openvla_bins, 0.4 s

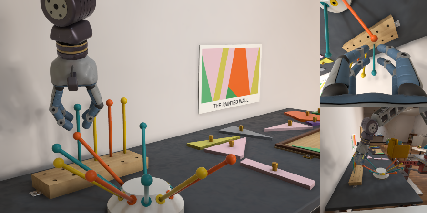R -180 27 776, -5 87 49, -98 6 -21, 17, tips 18 -17 146, 18 17 146, -18 16 146, -18 -17 146. Base. Camera 326, 0 -98 -18

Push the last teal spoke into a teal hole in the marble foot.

125 137 142 130 131 132 35 128 128 128 128 128 128 128 128 128 128 128 128 128 128 128
